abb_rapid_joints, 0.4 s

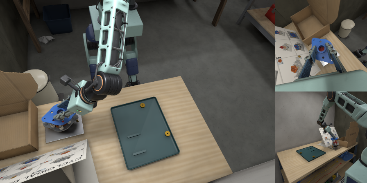R joints 1 45 -16 83 -35 63 -65, 532 -292 164, -22 -64 -74, -94 33 0, 37. Torso joints 364. Base. Camera 905 -142 806, -51 21 -83, 27 96 8
MoveAbsJ [0.8,45.2,-16.3,82.8,-34.8,63.2,-64.7], vmax, fine, tool0;
g_MoveTo 36.7;
Set_torso [364.1];
Set_base [0.0,0.0,0.0];

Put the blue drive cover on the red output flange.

MoveAbsJ [3.1,49.0,-17.0,79.7,-32.7,64.5,-62.2], vmax, fine, tool0;
g_MoveTo 0.0;
Set_base [0.0,-0.1,0.0];
